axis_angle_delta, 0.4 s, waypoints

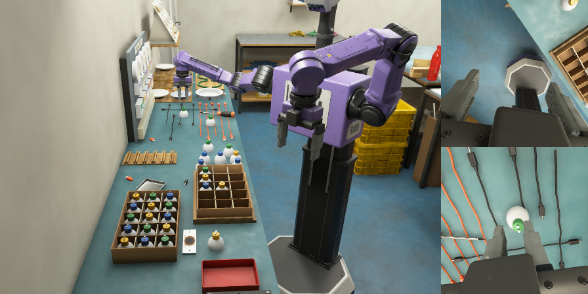R 79 -793 114, 1 1 -100, 72 -69 0, 27. L 536 242 338, 0 0 -100, 0 -100 0, 94. Base. Camera 1312 730 778, -63 -64 -44, -71 70 1

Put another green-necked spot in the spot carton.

right position: -1.5 -2.0 0.0; rotation: -0.80 0.59 0.05 0.7
left position: 0.0 0.1 0.0
base: 0.0 0.0 0.0
